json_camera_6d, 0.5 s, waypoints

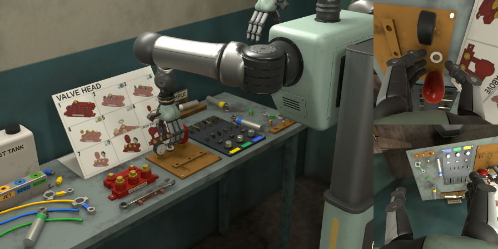R 300 -341 1789, 3 90 43, -77 30 -57, 126, tips 0 -75 145, 23 74 147, 0 74 147, -23 74 147. L -65 54 1788, 5 91 40, -68 -26 69, 38, tips 0 29 145, 23 -27 147, 0 -27 147, -23 -27 147. Base. Camera 873, -3 -90 -43
{"right": {"position": [0.300, -0.341, 1.789], "rotation": [0.640, 0.317, -0.700, -0.768, 0.297, -0.567], "gripper": 0.126, "thumb": [0.000, -0.075, 0.145], "index": [0.023, 0.074, 0.147], "middle": [0.000, 0.074, 0.147], "ring": [-0.023, 0.074, 0.147]}, "left": {"position": [-0.065, 0.054, 1.788], "rotation": [-0.733, 0.310, -0.606, -0.679, -0.263, 0.686], "gripper": 0.038, "thumb": [0.000, 0.029, 0.145], "index": [0.023, -0.027, 0.147], "middle": [0.000, -0.027, 0.147], "ring": [-0.023, -0.027, 0.147]}, "base": [0.000, 0.000, 0.000]}

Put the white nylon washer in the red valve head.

{"right": {"position": [0.300, -0.341, 1.790], "rotation": [0.640, 0.317, -0.700, -0.768, 0.297, -0.567], "gripper": 0.126, "thumb": [0.000, -0.075, 0.145], "index": [0.023, 0.074, 0.147], "middle": [0.000, 0.074, 0.147], "ring": [-0.023, 0.074, 0.147]}, "left": {"position": [-0.064, 0.075, 1.798], "rotation": [-0.733, 0.310, -0.606, -0.679, -0.264, 0.686], "gripper": 0.038, "thumb": [0.000, 0.029, 0.145], "index": [0.023, -0.026, 0.147], "middle": [0.000, -0.027, 0.147], "ring": [-0.023, -0.026, 0.147]}, "base": [0.000, 0.000, 0.000]}
